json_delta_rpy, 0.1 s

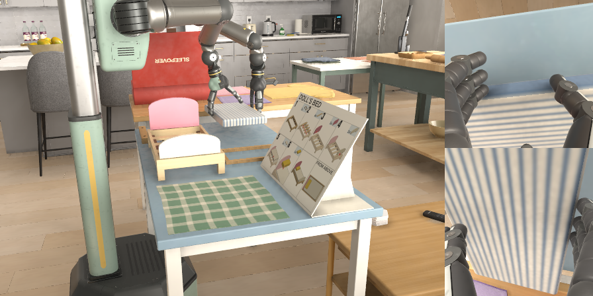R 499 134 133, 28 -1 -96, -96 4 -28, 126, tips 0 -76 145, 23 74 146, 0 74 146, -23 74 146. L 658 125 110, 1 0 -100, -26 -96 0, 77, tips 0 48 145, 23 -46 147, 0 -46 147, -23 -47 147. Base. Camera -83 -1660 534, 28 91 -31, 95 -31 -3

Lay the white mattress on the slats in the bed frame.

{"right": {"position": {"x": -0.4, "y": 0.2, "z": 7.3}}, "left": {"position": {"x": -0.2, "y": -0.1, "z": 7.5}, "grip": 0.62}}
